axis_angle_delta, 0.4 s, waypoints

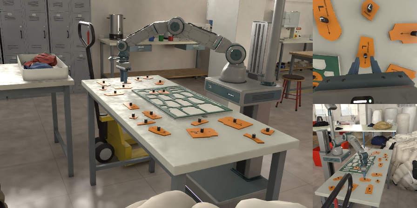R 595 -415 870, -1 0 -100, 18 -98 0, 32. Base. Camera 1275 1431 1329, -43 -85 -30, -90 44 4

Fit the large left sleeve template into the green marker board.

position: 0.1 -0.3 -2.6; rotation: -0.23 -0.45 0.86 0.7
base: 0.0 0.0 0.0
